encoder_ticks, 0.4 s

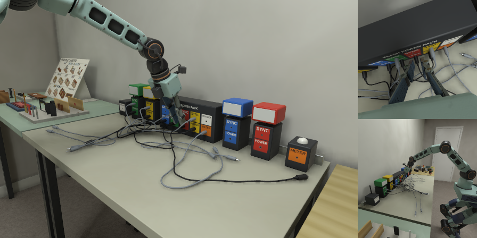R joints -20 44 -31 80 34 37 -20, 738 5 74, 46 -1 -89, -3 -100 0, 22. Torso joints 223. Base. Camera 115 -565 312, 71 65 -27, 68 -74 2
1817,2552,1692,2953,2434,2464,1826,22,223,0,0,2048

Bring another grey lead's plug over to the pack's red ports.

1718,2561,1537,2922,2386,2554,2127,22,223,0,0,2048
